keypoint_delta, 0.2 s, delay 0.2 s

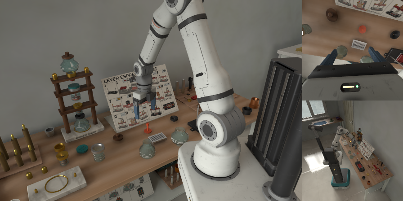R -40 552 914, 0 100 0, 66 0 75, 101. Base. Camera 717, -1 47 88, 100 2 0

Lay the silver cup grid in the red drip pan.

R533577498482500520518501480 B499500500
